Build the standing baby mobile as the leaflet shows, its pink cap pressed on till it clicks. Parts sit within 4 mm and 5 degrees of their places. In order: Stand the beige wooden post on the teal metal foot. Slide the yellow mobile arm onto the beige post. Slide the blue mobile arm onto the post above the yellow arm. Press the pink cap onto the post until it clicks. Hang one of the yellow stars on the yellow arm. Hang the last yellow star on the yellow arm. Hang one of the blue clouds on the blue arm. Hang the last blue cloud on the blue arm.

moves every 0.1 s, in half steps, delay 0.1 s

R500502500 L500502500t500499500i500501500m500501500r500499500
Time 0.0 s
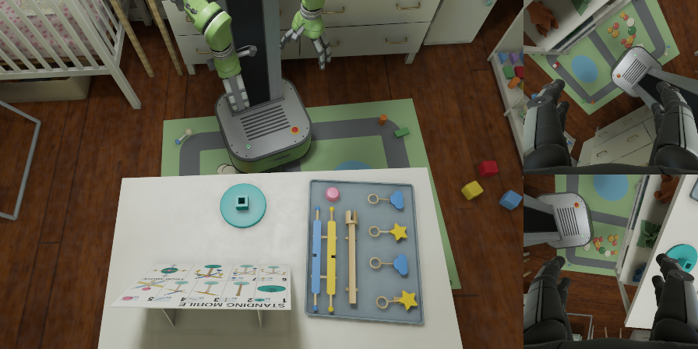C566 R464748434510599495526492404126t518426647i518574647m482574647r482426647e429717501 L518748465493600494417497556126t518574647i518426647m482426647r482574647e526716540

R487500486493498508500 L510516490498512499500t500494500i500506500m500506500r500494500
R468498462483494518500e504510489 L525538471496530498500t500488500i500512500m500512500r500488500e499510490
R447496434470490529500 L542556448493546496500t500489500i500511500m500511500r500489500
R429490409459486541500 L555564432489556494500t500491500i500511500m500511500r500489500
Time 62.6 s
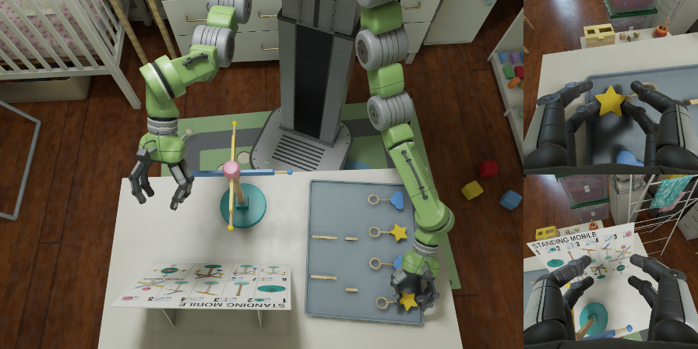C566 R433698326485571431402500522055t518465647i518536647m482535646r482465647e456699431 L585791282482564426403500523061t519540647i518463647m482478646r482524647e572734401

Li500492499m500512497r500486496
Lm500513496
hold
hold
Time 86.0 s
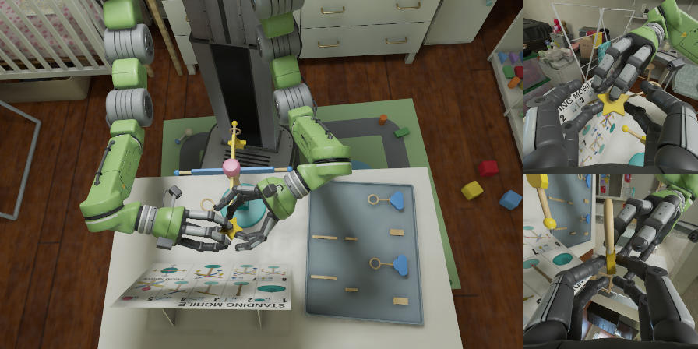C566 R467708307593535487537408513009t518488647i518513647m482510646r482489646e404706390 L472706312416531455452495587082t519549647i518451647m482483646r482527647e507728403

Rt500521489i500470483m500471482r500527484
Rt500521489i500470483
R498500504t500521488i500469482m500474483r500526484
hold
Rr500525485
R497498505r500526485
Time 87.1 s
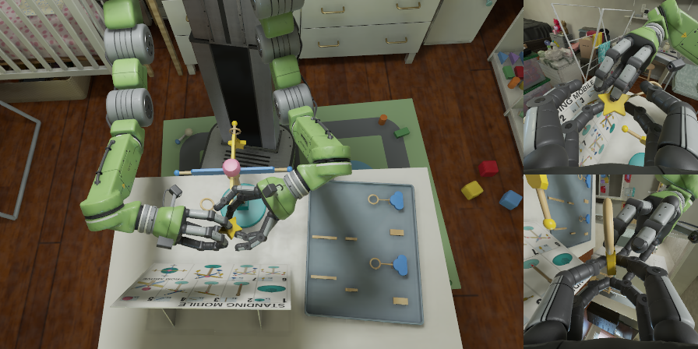C566 R467708307593535487537408513006t518490645i518512645m482503643r482493644e404706390 L472706312416531455452495587082t519549647i518451647m482484646r482528647e507727403

Lt500488500i500512500
Lt500488500i500512500r500498499
Lt500495500i500511500
L503498504t500495500i500505500
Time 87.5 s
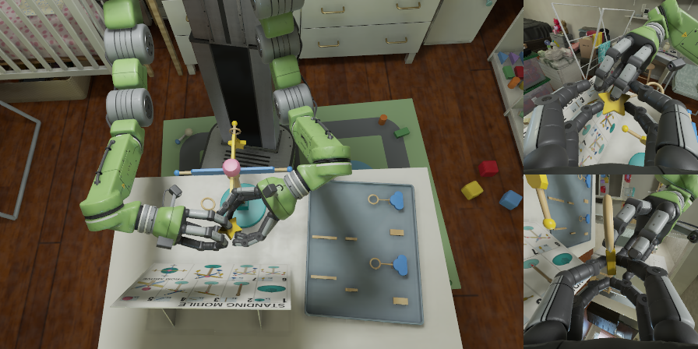C566 R467708307593535487537408513006t518490645i518512645m482503643r482493644e404706390 L472706312416531455452495587053t519533647i518465647m482482647r482528647e507728403

L518492512t500499500i500501500m500501500r500499500
R494500503 L536484522501500503500t500497500i500503500m500489500r500501500
R478494506502500501500 L550480530i500503500m500488500
R462486507506504501500 L553480532500502500500
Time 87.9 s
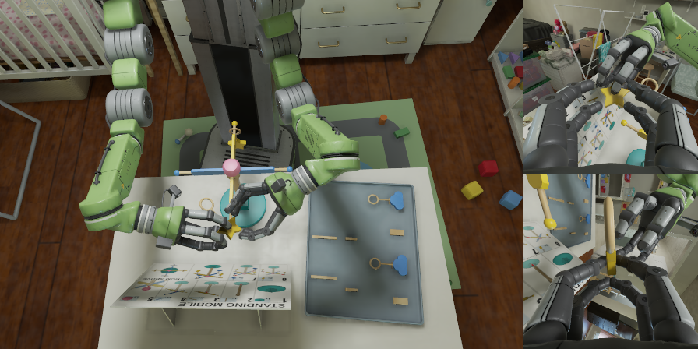C566 R466708307593535487537408513006t518490645i518512645m482503643r482493644e404706390 L477704314416530455452494587045t519530647i518469647m482477647r482529647e508727404

R462484502523520508500i500468481r500526484 L544484529m500496500
R468486496540536515500 L530488524499500497500
R469484490550544516500 L515496515
R465484481555548516500
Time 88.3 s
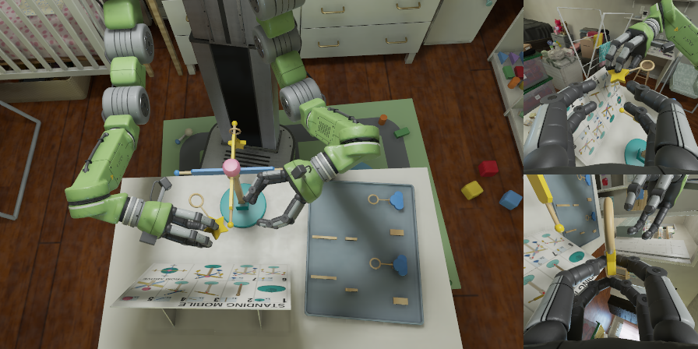C566 R458705307587545479543411486006t518490645i518512645m482503643r482493644e402705392 L487700319416531455451495587042t519530647i518471647m482471647r482529647e512725405

R459496471558550516500
R456514464559548514500
R457548463555546512500 L497500501
R462582465554544509500
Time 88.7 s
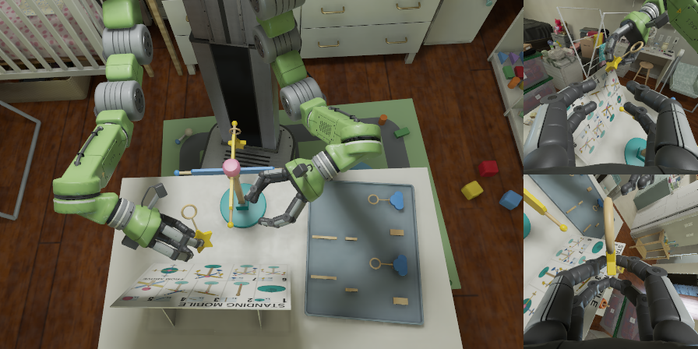C566 R449706299572564474537432437006t518490645i518512645m482503643r482493644e402696389 L487700320416531455452495587042t519530647i518471647m482471647r482529647e513725406

R482606483553540507500e505490478
R502612505552536506500e512502486
R528608532548530504500e521516503
R545594550545528502500e528522511
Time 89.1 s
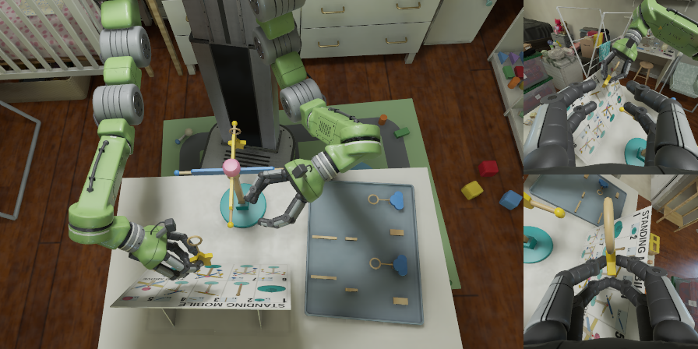C566 R447729297563576484517466408006t518490645i518512645m482503643r482493644e403693384 L487700319416531455452495587042t519530647i518471647m482471647r482529647e513726405

R552586563546526503500e531522510
R549570564545524502500
R537552557529514502500
R522536547511504501500
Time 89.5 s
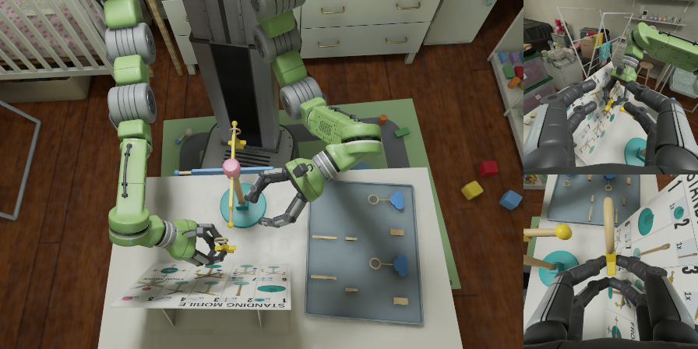C566 R458746310560580498500498400006t518490645i518512645m482503643r482493644e409698387 L487700320416531455452495587042t519530647i518471647m482471647r482529647e512725406

R508516527
R500504512501500498500
hold
R499502502
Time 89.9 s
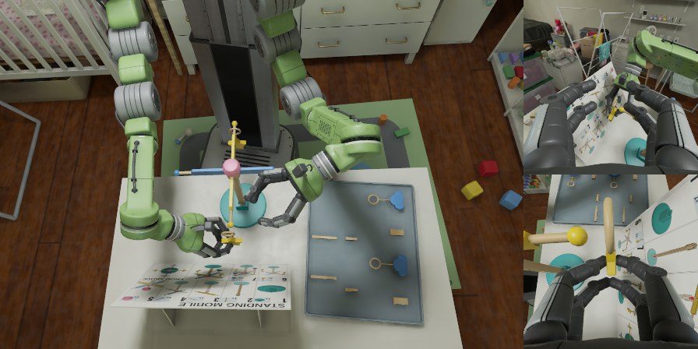C566 R460749314560580499499500400006t518490645i518512645m482503643r482493644e410702391 L487700320416531455452495587042t519530647i518471647m482471647r482529647e512725406

R500502504
R500510512
R501516519499502502500
R500516525
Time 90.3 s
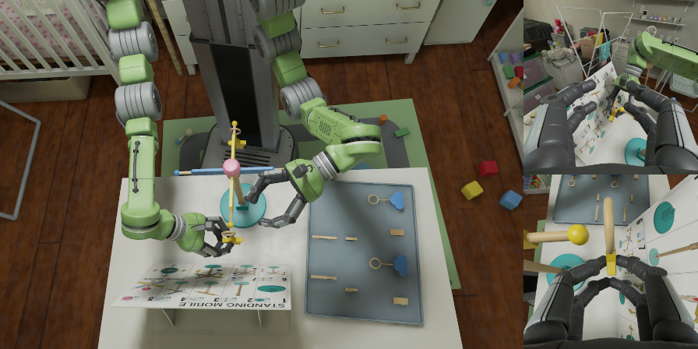C566 R460751315560580500499500400006t518490645i518512645m482503643r482493644e410703392 L487700319416531455452495587042t519530647i518471647m482471647r482529647e512725406

R499510531
R499506536
R499504536
R499504536
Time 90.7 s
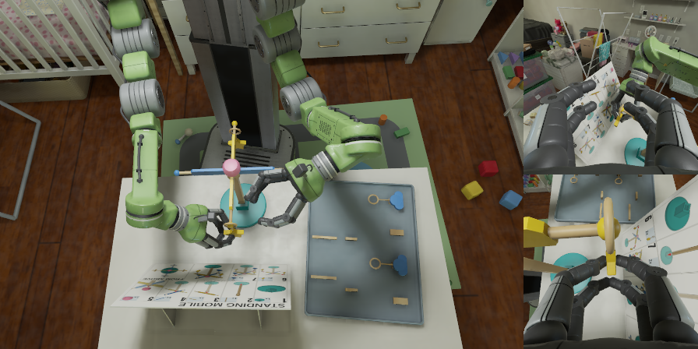C566 R460752322559580498498499400006t518490645i518512645m482503643r482493644e410708398 L487700320416531455452495587042t519530647i518471647m482471647r482529647e512725406

R499506531
R499510518
R500514504
R497516496
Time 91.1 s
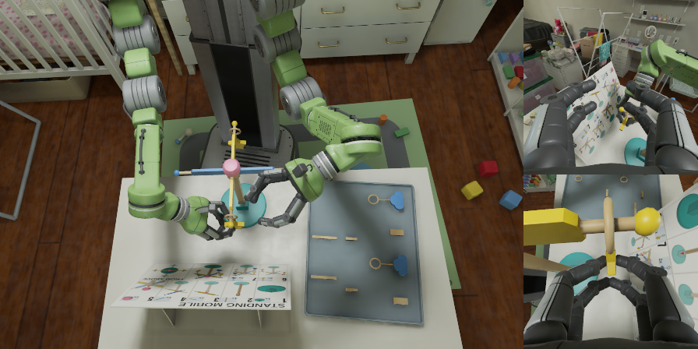C566 R461754326559580498498499400006t518490645i518512645m482503643r482493644e410712403 L487700320416531455452495587042t519530647i518471647m482471647r482529647e512725405

R498514492
hold
hold
hold
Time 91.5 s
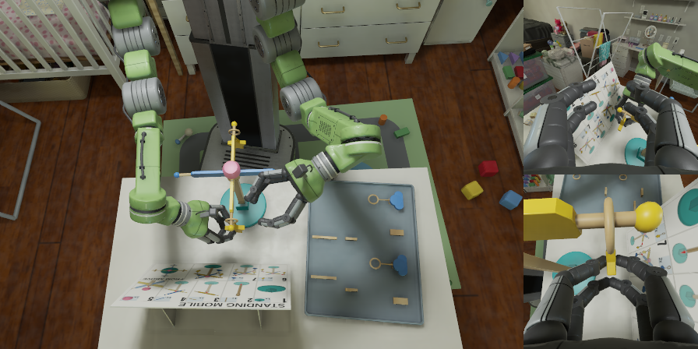C566 R461756325560580499498500400006t518490645i518512645m482503643r482493644e410712402 L487700319416531455452495587042t519530647i518471647m482471647r482529647e512725405

hold
hold
hold
hold
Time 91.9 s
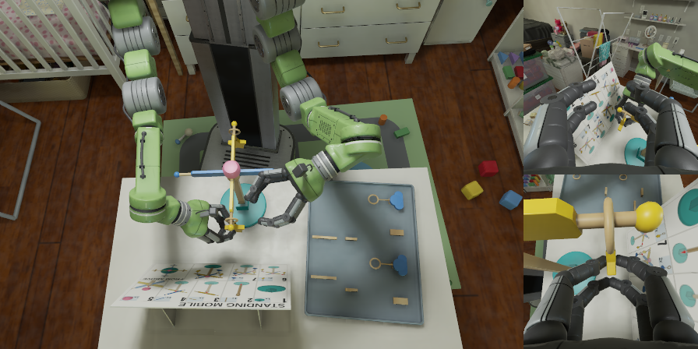C566 R460756325560580499498500400006t518490645i518512645m482503643r482493644e410712402 L487700320416531455452495587042t519530647i518471647m482471647r482529647e512725406

hold
hold
hold
hold
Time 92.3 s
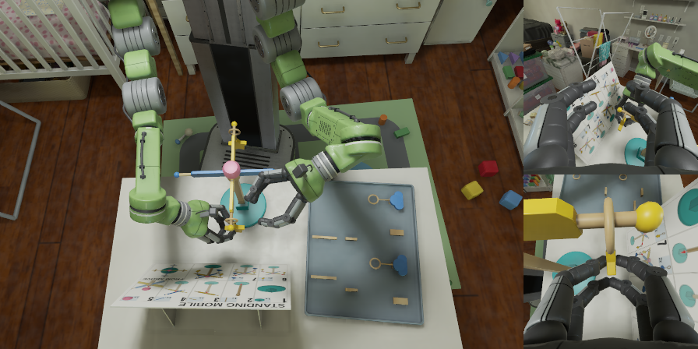C566 R460756325560580499498500400006t518490645i518512645m482503643r482493644e410712402 L487700319416531455452495587042t519530647i518471647m482471647r482529647e512725406

Rt500512495i499481491m500485492r500516492 L521520491505488496500e503506499
Rt500501500i500498500m500498500r500502500 L547542478509474491500e505512503
Rt500499500i500501500m500501500r500499500 L565562469511468488500
Rt500499499m500501499r500499499 L574574465512464486500
